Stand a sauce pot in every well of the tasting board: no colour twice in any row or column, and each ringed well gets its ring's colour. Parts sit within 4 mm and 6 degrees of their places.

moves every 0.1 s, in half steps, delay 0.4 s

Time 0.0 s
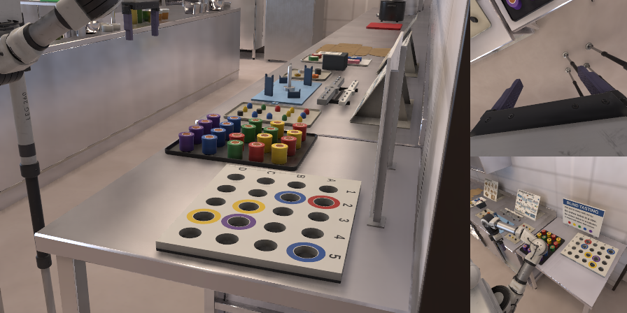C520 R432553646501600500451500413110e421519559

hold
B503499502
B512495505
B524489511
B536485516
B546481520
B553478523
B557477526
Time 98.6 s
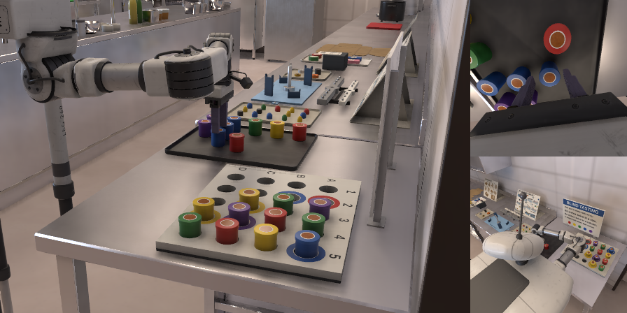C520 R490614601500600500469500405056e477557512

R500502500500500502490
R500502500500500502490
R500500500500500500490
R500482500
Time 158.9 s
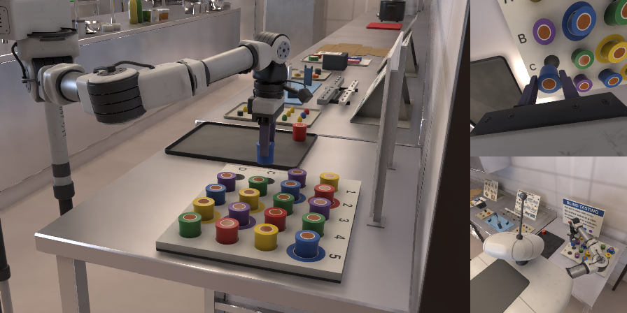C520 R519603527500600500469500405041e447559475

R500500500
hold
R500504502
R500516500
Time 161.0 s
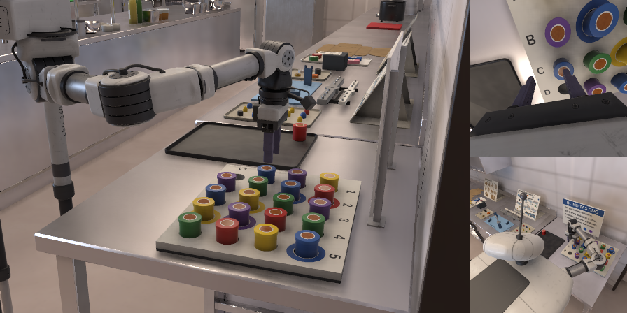C520 R524605539500600500469500405055e455559481

R534500602
R534500602
R536500602
R536500602
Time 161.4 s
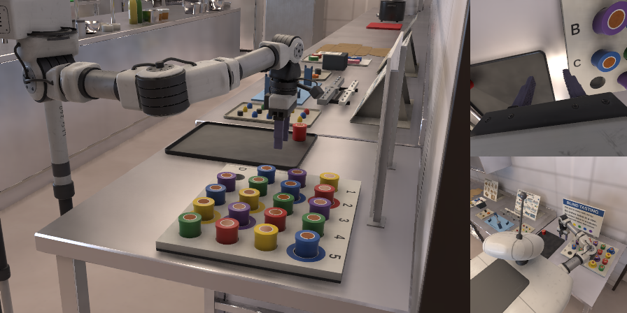C520 R531605561500600500469500405055e469558497

R534502602
R534502600
R536500600
R534500596
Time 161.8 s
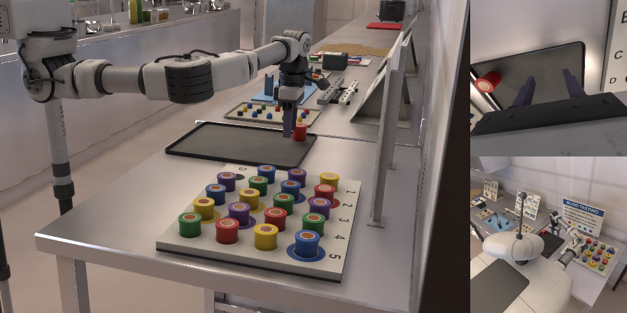C520 R539605584500600500469500405055e479557517

R529500585498500498500
R524500565
R518502544
R510512521
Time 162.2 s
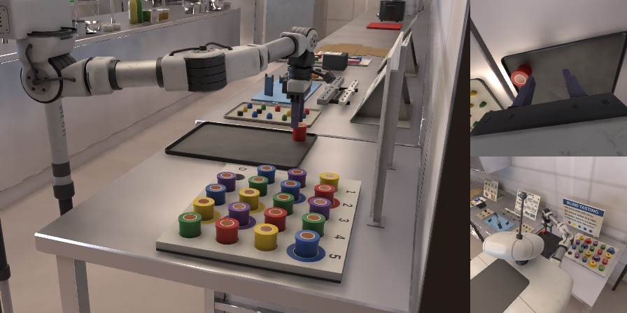C520 R546605606499600501469500405055e484557540

R503520506
R500516500
hold
R500500500
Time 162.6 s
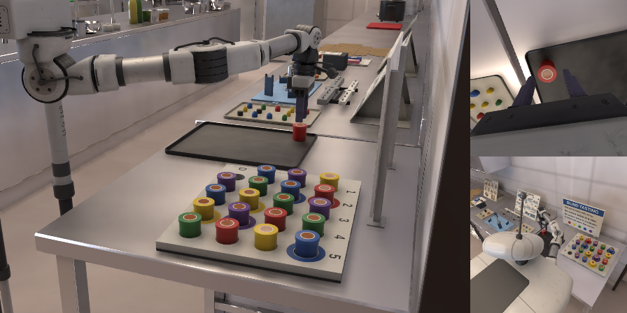C520 R550607616500600500469500405055e484557555

hold
R500504500
R500526500
R500546500500500500461
R500540500
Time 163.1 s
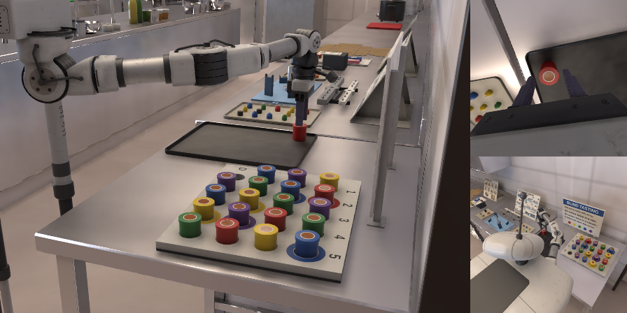C520 R550608616500600500469500405055e484558554

R500522500
hold
hold
R500500500
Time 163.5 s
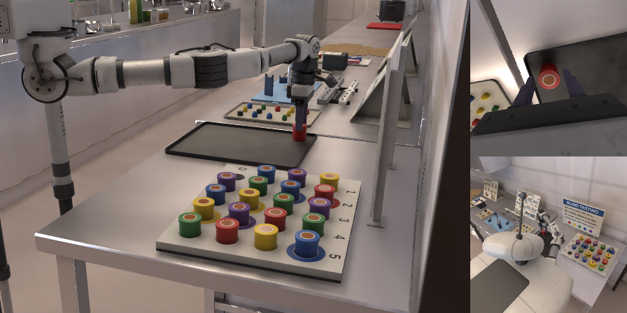C520 R550615616500600500469500405055e485561554

hold
R500500500500500500460
R500500500500500500490
R500498500500500500490
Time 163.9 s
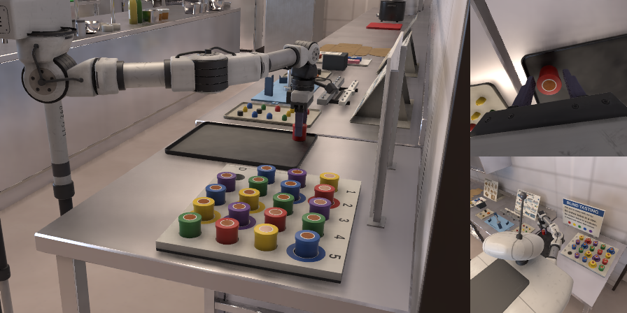C520 R550616616500600500469500405055e485562554

R500480500500500500490
R500458498
R497436494
R492426483
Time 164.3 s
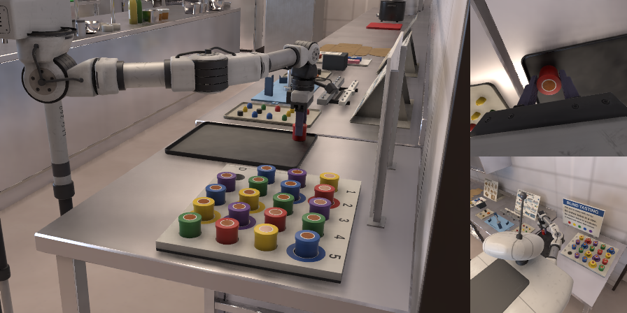C520 R550616616500600500469500405041e485562554

R475440453
R457462425502500502500
R449482408e488502378
R445494406
